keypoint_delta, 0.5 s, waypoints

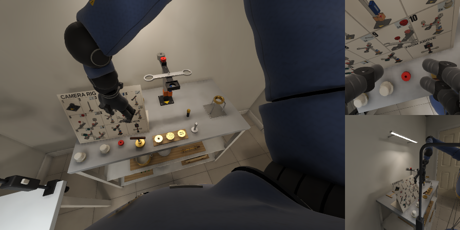R -264 450 357, -22 96 20, 95 26 -19, 57, tips 0 -40 176, 15 39 178, -15 39 178. Base. Camera 660, 0 78 62, 100 0 0

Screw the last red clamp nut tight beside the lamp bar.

R426628465557530421552490485t500500500i500500500m500500500 B500500500
